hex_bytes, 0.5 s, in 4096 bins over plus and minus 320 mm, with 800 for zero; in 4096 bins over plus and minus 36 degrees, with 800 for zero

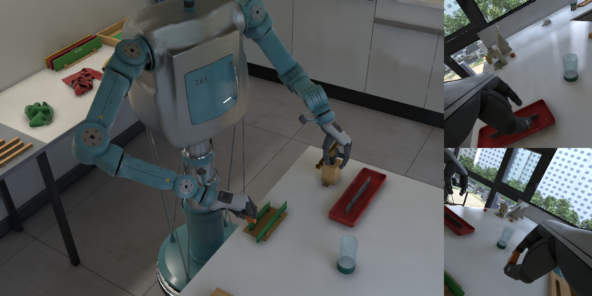R 24 1080 1115, 44 88 16, 86 -36 -37, 11, tips 16 26 124, 15 60 126, 7 45 63. L 309 1074 1337, -13 96 -24, -87 0 49, 16, tips 15 -25 125, 15 -69 125, 6 -43 74. Base. Camera 1263, -3 60 80, 100 5 0

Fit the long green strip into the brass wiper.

800800800800800800FFF800800800800800800800800800A179BB8C58427F17ADD5A800800800800800800800800800800800800
